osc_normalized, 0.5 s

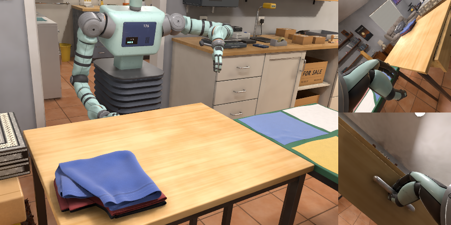R 480 -251 712, 84 14 -52, 53 1 85, 0, tips 12 32 103, 18 39 102, 4 41 101. L 486 233 942, 18 -10 -98, -86 46 -21, 44, tips 12 -11 104, 18 -67 105, 3 -67 105. Base. Camera 1656 -754 1311, -79 50 -37, 51 86 6

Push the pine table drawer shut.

[0.027, 0.000, -0.006, 0.000, 0.000, 0.000, 1.00, 0.000, 0.000, 0.000, 0.000, 0.000, 0.000, 0.000, 0.000, 0.000, 0.000, 0.000, 0.000, 0.000, 0.000, 0.000, -0.09, 0.000, 0.000, 0.000, 0.000, 0.000, 0.000, 0.000, 0.000, 0.000, 0.000, 0.000, 0.000]
